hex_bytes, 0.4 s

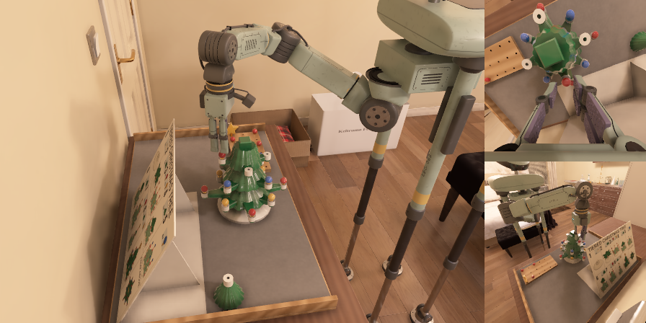R -52 518 796, 0 100 0, -23 0 -97, 29. Base. Camera 756, 0 59 81, 100 0 0

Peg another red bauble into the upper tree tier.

83F62F69E7F67FB6E5C0C800800800
